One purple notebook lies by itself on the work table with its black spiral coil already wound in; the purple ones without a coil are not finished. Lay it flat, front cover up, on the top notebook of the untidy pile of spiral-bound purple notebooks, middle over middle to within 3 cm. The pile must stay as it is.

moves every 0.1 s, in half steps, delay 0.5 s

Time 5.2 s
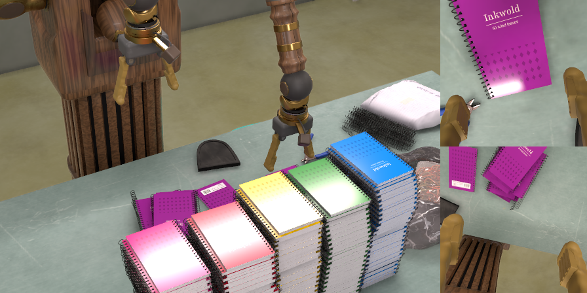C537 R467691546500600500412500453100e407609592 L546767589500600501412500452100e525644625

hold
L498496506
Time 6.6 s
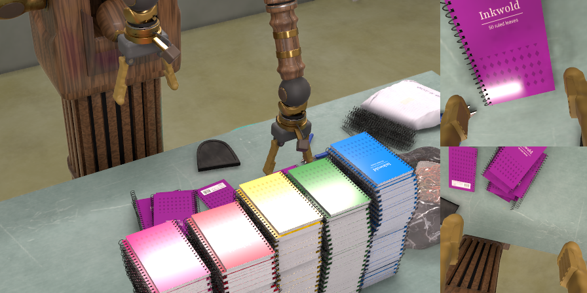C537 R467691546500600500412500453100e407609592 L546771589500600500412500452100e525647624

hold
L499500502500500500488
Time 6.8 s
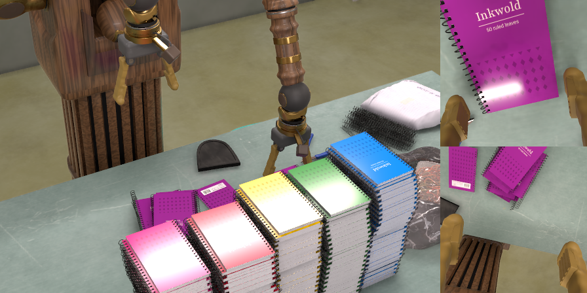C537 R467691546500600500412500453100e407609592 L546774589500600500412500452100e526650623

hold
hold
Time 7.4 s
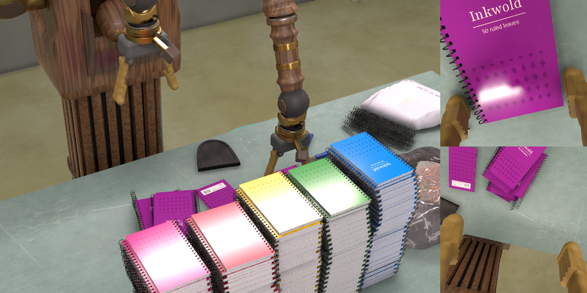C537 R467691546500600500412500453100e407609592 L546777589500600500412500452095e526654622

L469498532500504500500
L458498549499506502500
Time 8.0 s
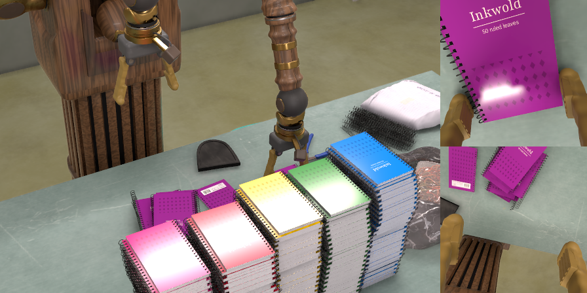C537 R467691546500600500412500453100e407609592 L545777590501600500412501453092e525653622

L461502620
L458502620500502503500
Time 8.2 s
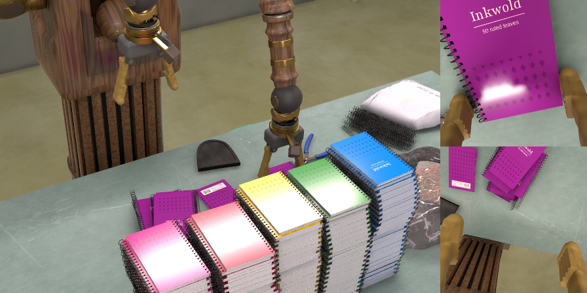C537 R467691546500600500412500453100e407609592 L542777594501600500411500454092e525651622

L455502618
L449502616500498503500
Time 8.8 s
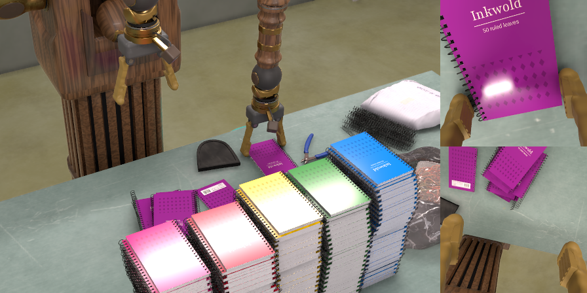C537 R467691546500600500412500453100e407609592 L532777619501600500409501458091e526645625

L463502565499494502500
L473502545
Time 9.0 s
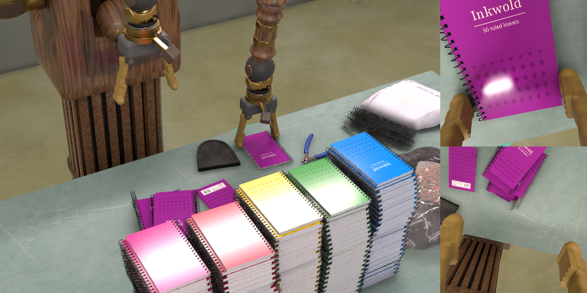C537 R467691546500600500412500453100e407609592 L528777628501600500409500458091e528645626

L484504526
L492504514500498500509
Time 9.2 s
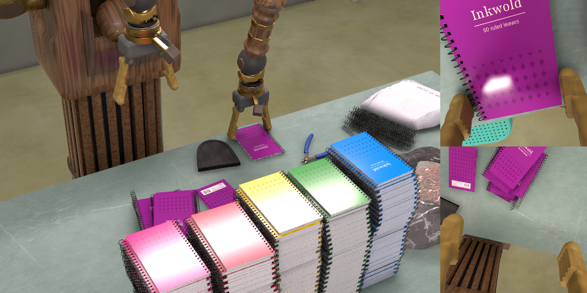C537 R467691546500600500412500453100e407609592 L523777636501600500410501456091e528647626

hold
hold
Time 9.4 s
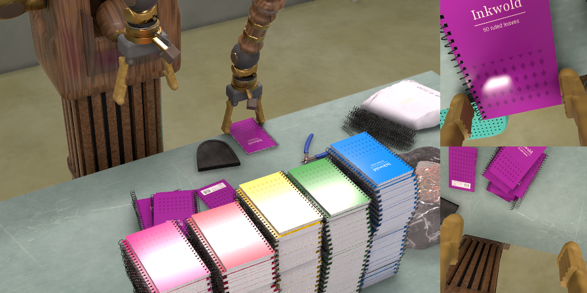C537 R467691546500600500412500453100e407609592 L519776643501600500411501454091e529649626

hold
hold
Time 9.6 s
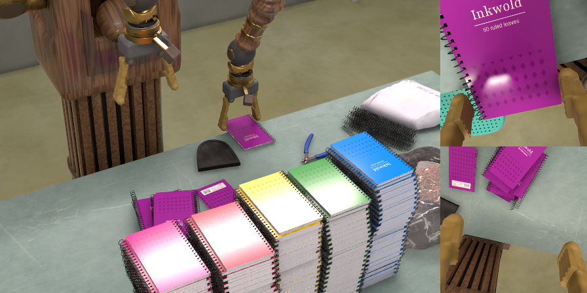C537 R467691546500600500412500453100e407609592 L517776646501600500412500453090e530651626

hold
hold
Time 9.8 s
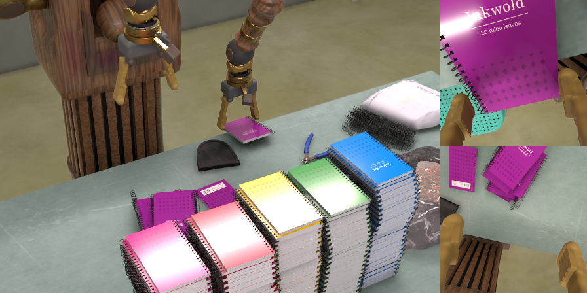C537 R467691546500600500412500453100e407609592 L517777647500600500412500453096e531652626

hold
L499502502
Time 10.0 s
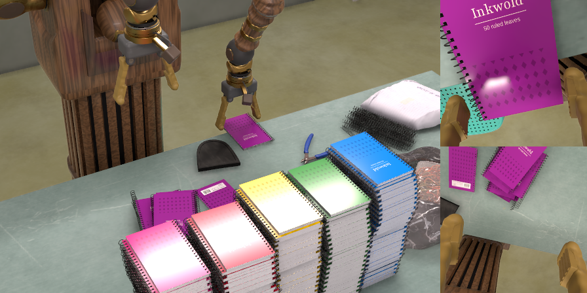C537 R467691546500600500412500453100e407609592 L517777647500600500412500453100e531652626

hold
hold
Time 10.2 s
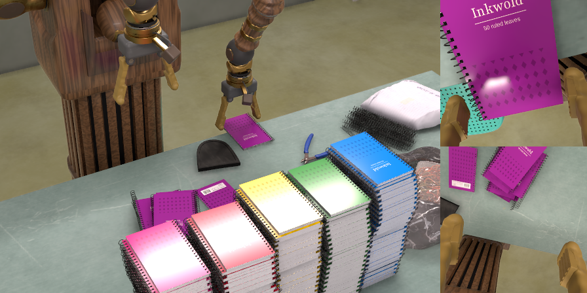C537 R467691546500600500412500453100e407609592 L517777647500600500412500452100e531652626

hold
L497506505
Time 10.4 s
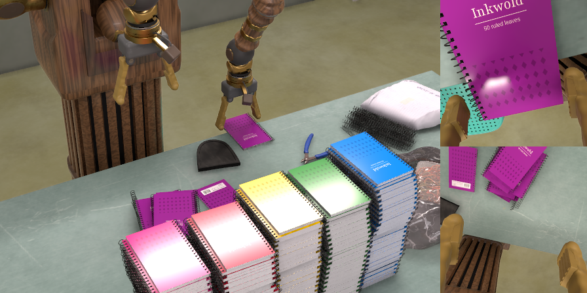C537 R467691546500600500412500453100e407609592 L517777647500600500412500452100e531652626

L495510504500502503500
hold
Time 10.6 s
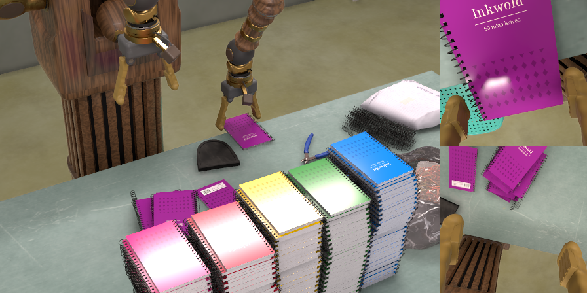C537 R467691546500600500412500453100e407609592 L517777647500600500412500452100e531652626

hold
L498502503
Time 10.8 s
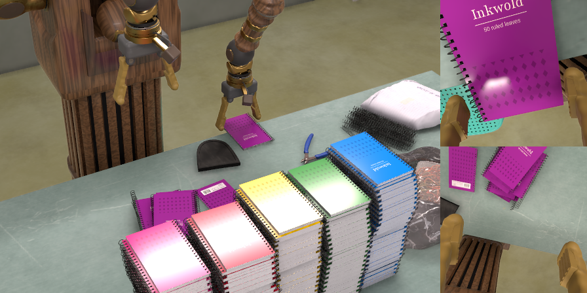C537 R467691546500600500412500453100e407609592 L517777647500600500412500452100e531652625

hold
L498500503500500500485
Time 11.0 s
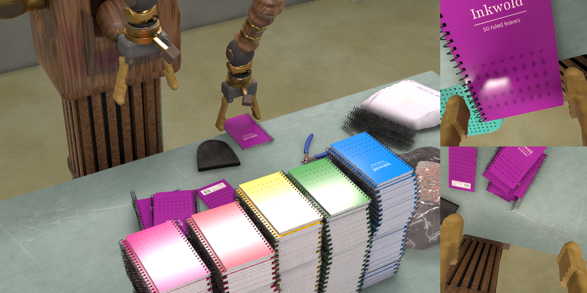C537 R467691546500600500412500453100e407609592 L517778647500600500412500453100e531653625

hold
hold
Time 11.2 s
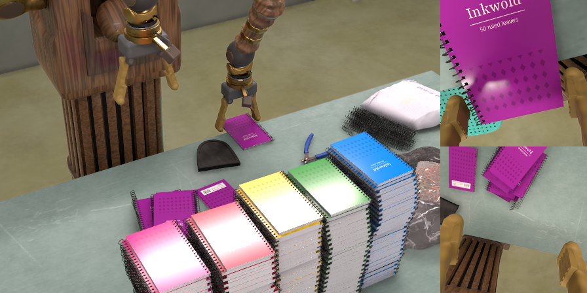C537 R467691546500600500412500453100e407609592 L517778647499600500412499453100e531653625

hold
hold
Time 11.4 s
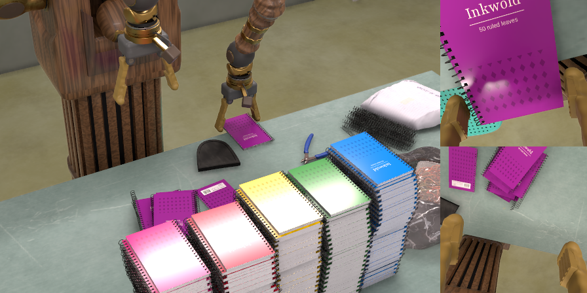C537 R467691546500600500412500453100e407609592 L516778647499600500412499453100e531654626

L499494504
L499486504
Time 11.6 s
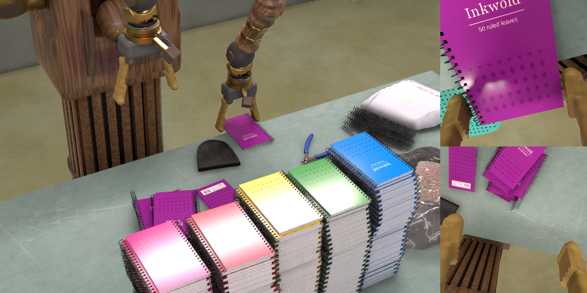C537 R467691546500600500412500453100e407609592 L516779647499600500412499453092e531654625

L499474504
L498466503
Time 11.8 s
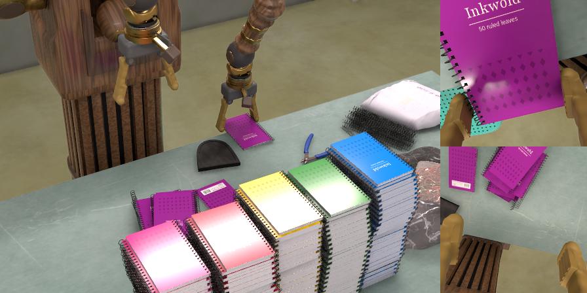C537 R467691546500600500412500453100e407609592 L516778647499600500412499453092e531654625

L498470503
hold
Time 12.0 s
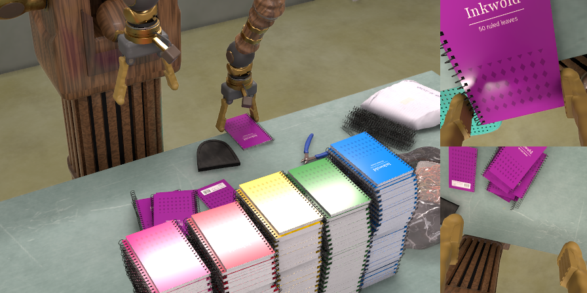C537 R467691546500600500412500453100e407609592 L516778647499600500412499453091e531654625

hold
hold
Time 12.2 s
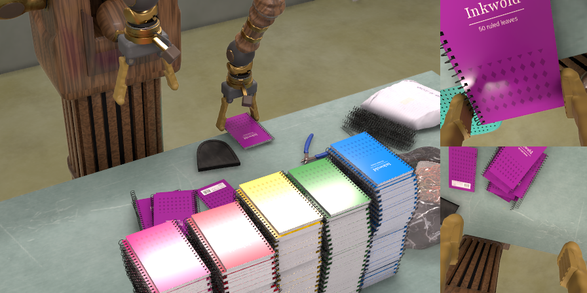C537 R467691546500600500412500453100e407609592 L517777647499600500412499453091e531653626

hold
R486498500 L495490494
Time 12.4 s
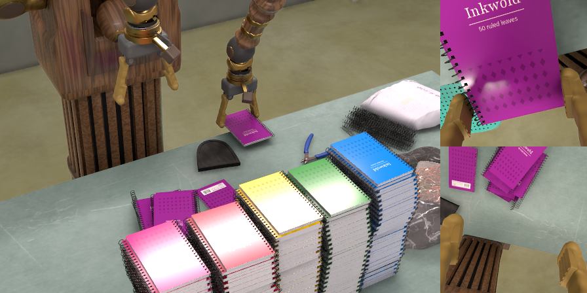C537 R467691546500600500412500453100e407609592 L516774647499600500412499453091e531650626

R471498496 L491478481
R449498488 L483460458498502499500
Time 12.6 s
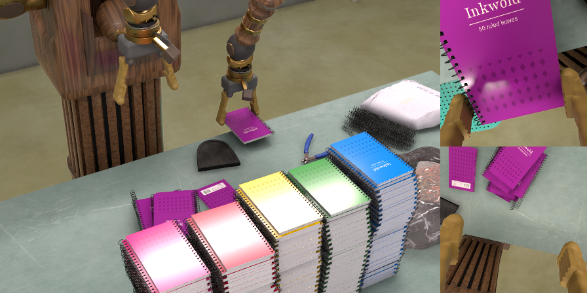C537 R467691546500600500412500453100e407609592 L516773647499600500412499453091e530648627

R431498483 L477448436498504499500
R419498479 L470442412500508500500
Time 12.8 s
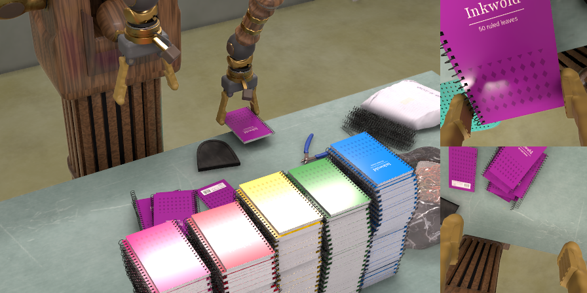C537 R467691546500600500412500453100e407609592 L516773647499600500412499453091e530647627

R411498476 L463444394500512500500
R410498478 L459446382499516502500
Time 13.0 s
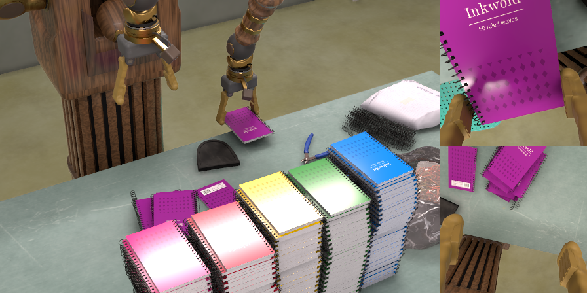C537 R466691546500600500412500453100e407609592 L516772646499600500412499453091e530647627

R415498478 L455450377499518502500
R428498483 L456452375499518502500
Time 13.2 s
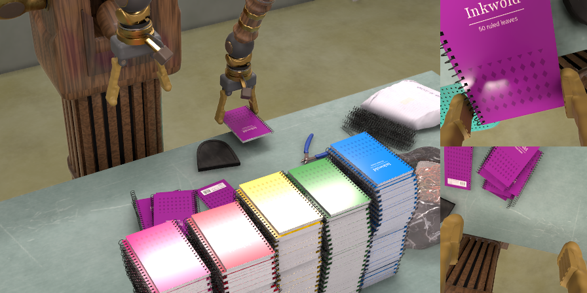C537 R462691544500600500412500452100e405608591 L515769643499600500411499454091e527643627

R445498488 L455452374499520502500
L455454374499520502500
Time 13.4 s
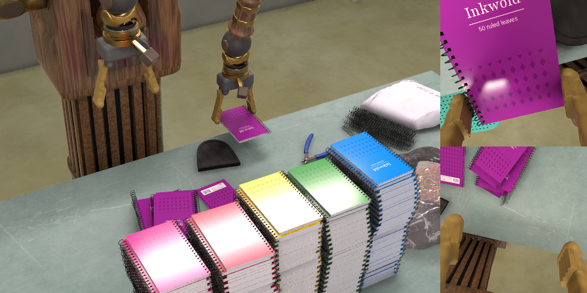C537 R456691542500600500412500453100e400606591 L513764635499600500410500455091e521637626

R482498497 L455456374499522502500
R493498503 L453460373499520502500
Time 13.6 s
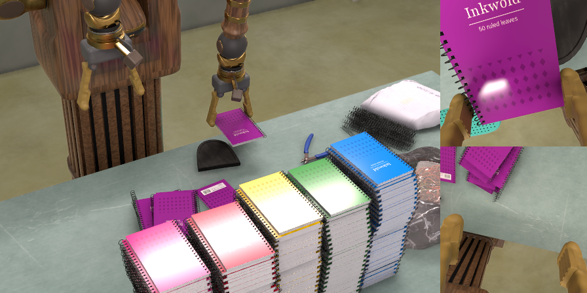C537 R449691540500600500412500453100e395605590 L510760625499600501409500460091e512630625

L454464371499520502500
L453470370498520503500e492542467
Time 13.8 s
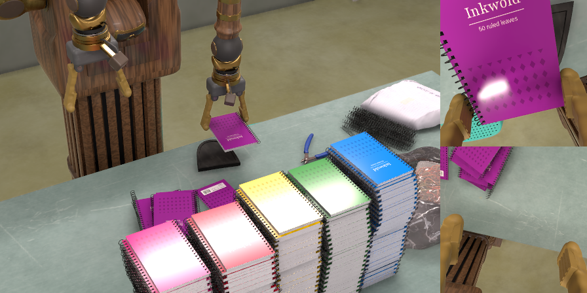C537 R443691538500600500412500452100e391604590 L506757615499600501407499464091e505626625

R498498503 L453476370498520503500e512558462
L454482369497518500500e527572455
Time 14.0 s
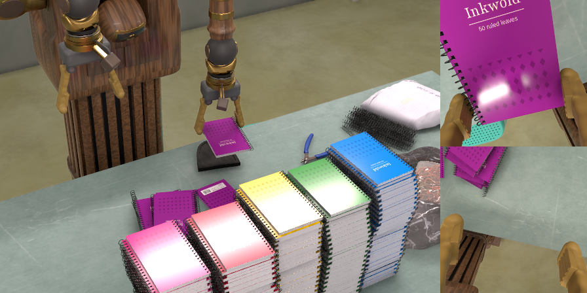C537 R441691538500600500412500453100e388604590 L503753605499600501405499470091e499624625

L454488369497516500500e531588451
L454492369497514500500e533604447
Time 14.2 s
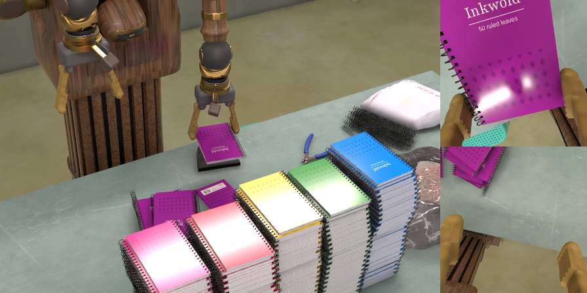C537 R440691538500600500412500453100e388604590 L499750594499600501403499476091e494623625

L456496373497512500500e525620444
L460508380e518638444
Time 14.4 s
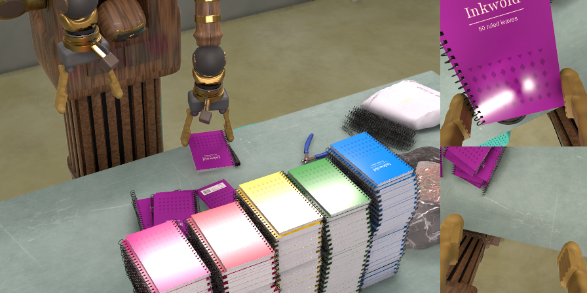C537 R440691538500600500412500453100e388604590 L496748583498600501402498481091e491625623

L464518396e508648447
L471528420e500644456
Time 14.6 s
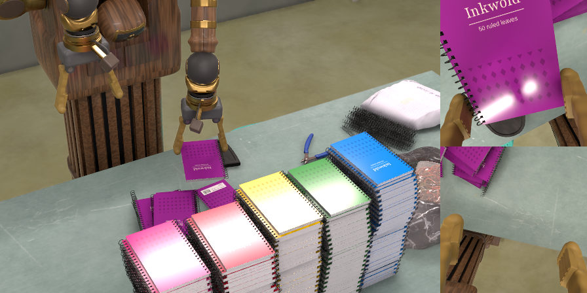C537 R440691538500600500412500453100e388604590 L492747573497600501401498487091e492628621

L478532448e496630465
L487532471
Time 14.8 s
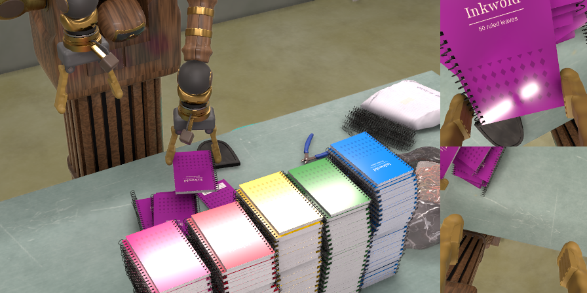C537 R440691538500600500412500453100e388604590 L488746562497600501400498491091e493633618

L490526486
L495518494
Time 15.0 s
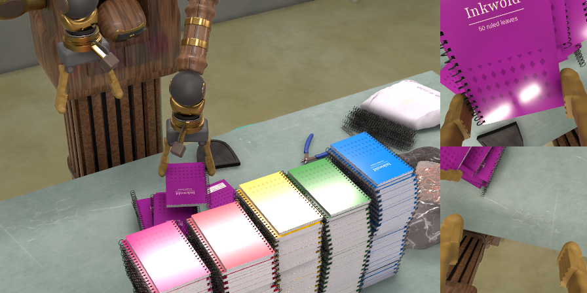C537 R440691538500600500412500453100e388604590 L485747551497600501400498493091e494641614

hold
hold
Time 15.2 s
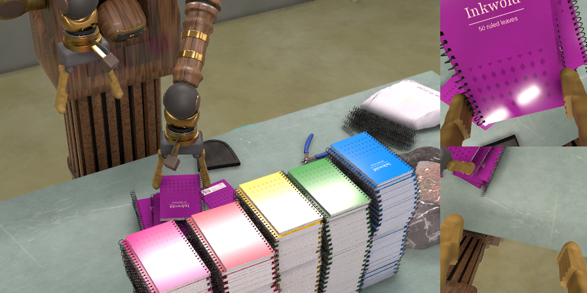C537 R440691537500600500412500453100e388604590 L483749544498600501400498493091e494650611

hold
hold
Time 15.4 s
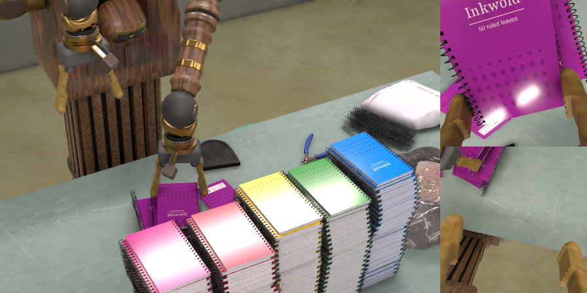C537 R440691538500600500412500453100e388604590 L482752542497600501400497493091e494656609

hold
L499496509500500500500
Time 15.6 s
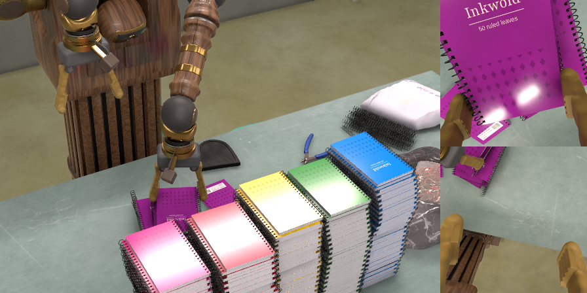C537 R440691538500600500412500453100e388604590 L482753540497600501400497493091e493659608

R497498505
R495496507
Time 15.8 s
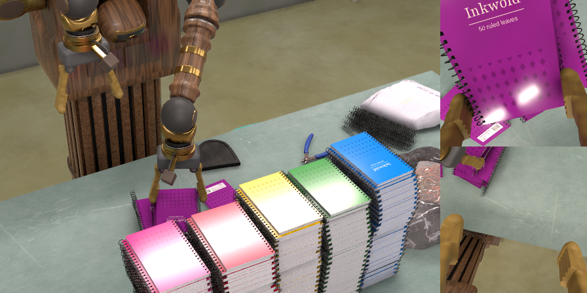C537 R440691538500600500412500453100e388604590 L482754540497600501400497493091e493660608

hold
hold
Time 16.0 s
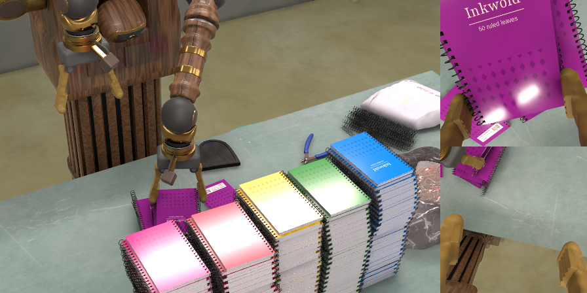C537 R440691538500600500412500453100e388604590 L482754540497600500400497493091e493660608

hold
hold
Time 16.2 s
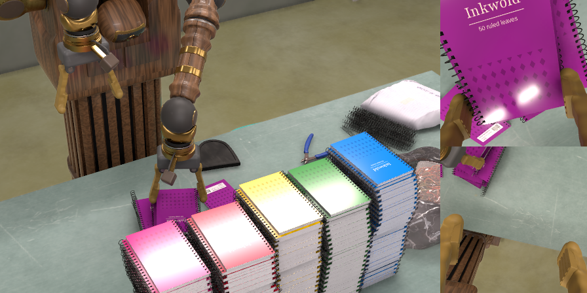C537 R440691538500600500412500453100e388604590 L482754540497600501400497493091e493660608

L499500504
L502504501
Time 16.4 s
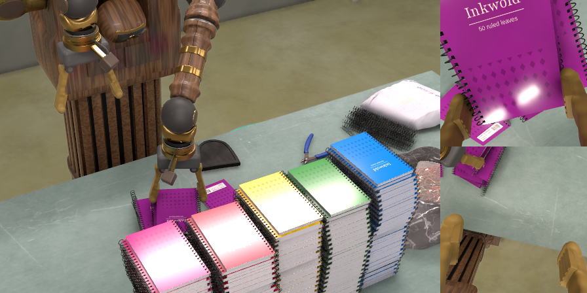C537 R440691538500600500412500453100e388604590 L482754540497600501400497493091e493660608

hold
L499502504498500499510
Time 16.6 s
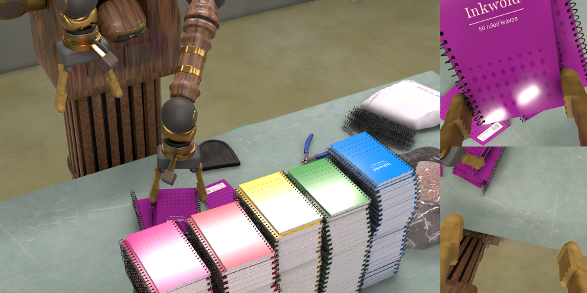C537 R440691538500600500412500453100e388604590 L482754541497600501400497493091e493660608

hold
hold
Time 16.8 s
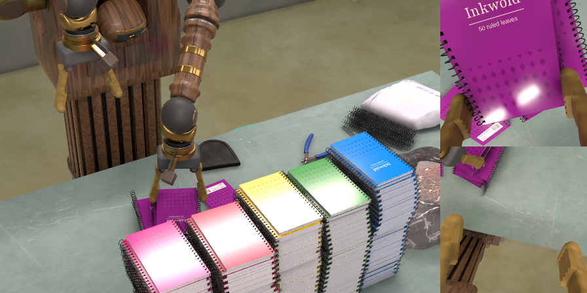C537 R440691538500600500412500453100e388604590 L482754540497600501400497493091e493660608

hold
L500496507
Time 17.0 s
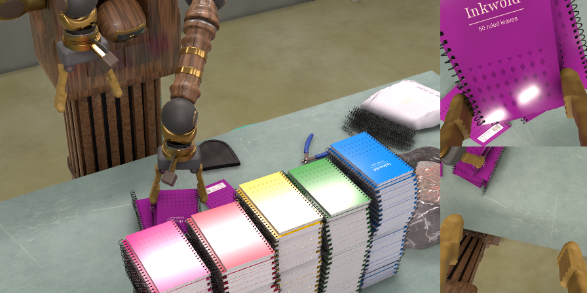C537 R440691538500600500412500453100e388604591 L482754540497600501400497493091e493661608

L500486507
L499476509
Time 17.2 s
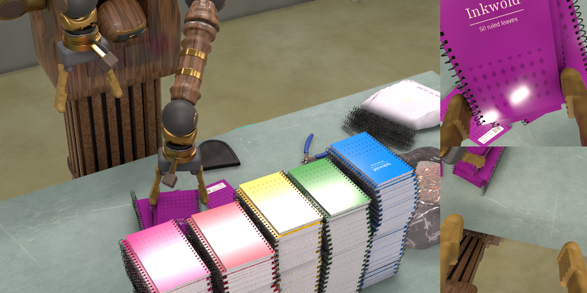C537 R440691538500600500412500453100e388604591 L482755540497600501400497493099e493661608

L497458510
L497446515
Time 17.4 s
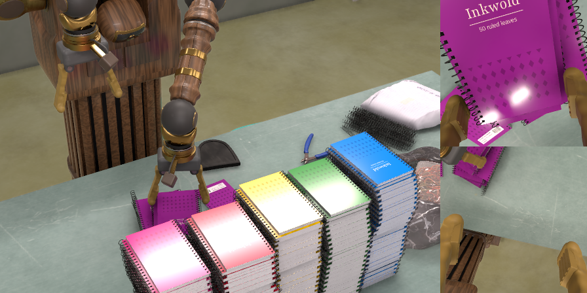C537 R440690538500600500412500453100e388604591 L482755540498600500400498493100e493661608

L497430532
L494422553
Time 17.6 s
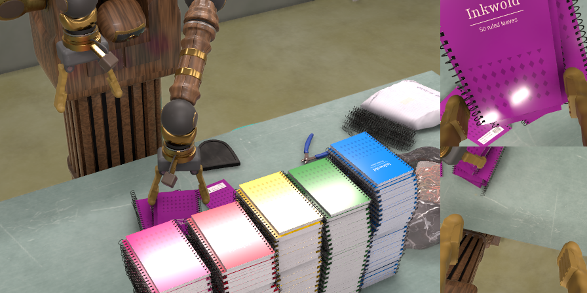C537 R440691538500600500412500453100e388604590 L482755540498600500400498493100e493661608

L493422569
L495432573
